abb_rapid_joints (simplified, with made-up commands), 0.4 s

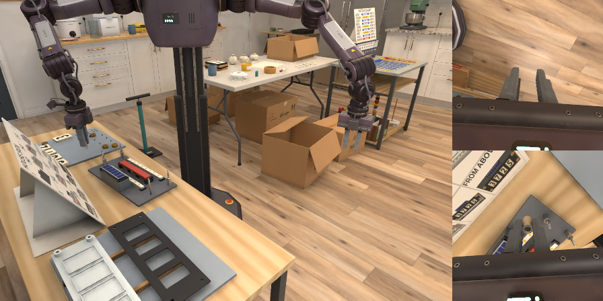R joints 62 74 -97 105 -59 -16 28, 360 -361 134, 0 0 -100, -100 2 0, 14. L joints 67 68 -107 51 -53 16 47, 399 623 117, 0 0 -100, 54 84 0, 26. Torso joints 852. Base. Camera 1400 149 618, -89 1 -46, 2 100 -1
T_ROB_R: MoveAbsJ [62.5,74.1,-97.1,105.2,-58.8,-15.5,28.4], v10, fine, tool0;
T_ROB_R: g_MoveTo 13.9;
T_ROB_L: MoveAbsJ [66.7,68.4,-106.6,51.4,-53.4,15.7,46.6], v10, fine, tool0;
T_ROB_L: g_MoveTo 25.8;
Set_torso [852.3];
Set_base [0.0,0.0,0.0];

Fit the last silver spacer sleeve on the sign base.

T_ROB_R: MoveAbsJ [66.6,53.6,-95.9,96.8,-66.7,-16.6,26.1], v400, fine, tool0;
T_ROB_R: g_MoveTo 0.0;
T_ROB_L: MoveAbsJ [66.7,68.5,-106.6,51.5,-53.3,15.6,46.6], v10, fine, tool0;
Set_base [0.0,-0.3,0.0];
